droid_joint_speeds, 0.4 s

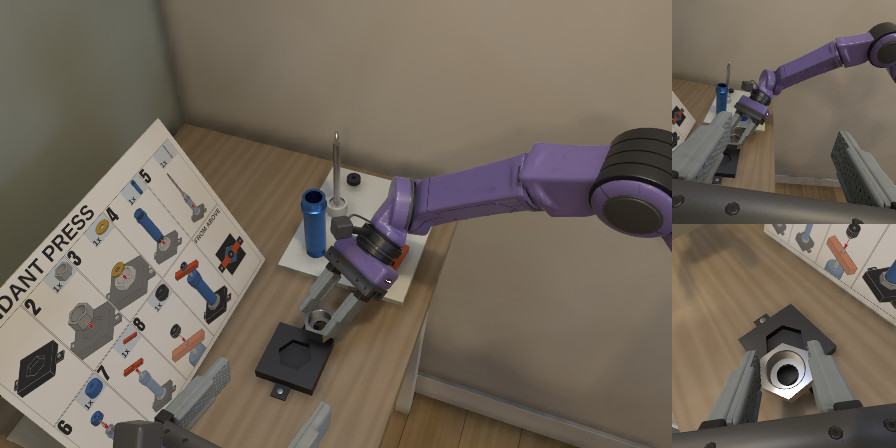R joints 123 -2 -10 76 -119 67 -140, 661 -139 69, 34 72 -60, 91 -42 0, 44. L joints 137 35 34 75 57 -87 113, 575 117 342, -3 -97 -22, -100 2 7, 94. Torso joints 669. Base. Camera 398 329 871, 30 -60 -74, -90 -44 -1

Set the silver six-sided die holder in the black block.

[-0.19, -0.13, 0.06, -0.25, 0.11, -0.11, 0.14, 0.64, 0.01, 0.00, 0.00, 0.01, 0.00, 0.01, 0.00, 0.00, 0.000, 0.000, 0.000, 0.000]
